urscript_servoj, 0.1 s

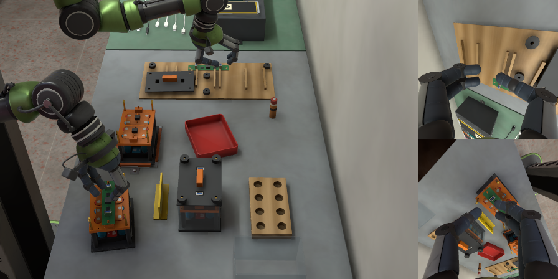R joints -7 -28 138 -17 -74 -154, 339 -221 172, 0 0 -100, -94 34 0, 23, tips 0 -20 145, 12 19 147, -12 20 147. L joints 21 2 98 -7 -112 -12, 482 387 81, 42 15 -89, -89 -13 -44, 23, tips 0 21 129, 12 -20 131, -12 -20 131. Torso joints 783. Base. Camera 685 -898 1004, -14 71 -69, 98 19 0
servoj([-0.1203, -0.4884, 2.4017, -0.3036, -1.2845, -2.6810]) # right
rq_move(209) # right
set_thumb([0.000, -0.020, 0.145]) # right
set_index([0.012, 0.019, 0.147]) # right
set_middle([-0.012, 0.020, 0.147]) # right
servoj([0.3653, 0.0371, 1.7023, -0.1277, -1.9576, -0.2097]) # left
rq_move(208) # left
set_thumb([0.000, 0.021, 0.129]) # left
set_index([0.012, -0.020, 0.131]) # left
set_middle([-0.012, -0.020, 0.131]) # left
set_torso([0.783])
set_base([0.000, 0.000, 0.0000])

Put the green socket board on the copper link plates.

rq_move(208) # right
set_index([0.012, 0.020, 0.147]) # right
servoj([0.4891, 0.0900, 1.6220, 0.1313, -1.9578, 0.1969]) # left
rq_move(207) # left
set_thumb([0.000, 0.020, 0.129]) # left
set_base([0.000, 0.000, 0.0001])
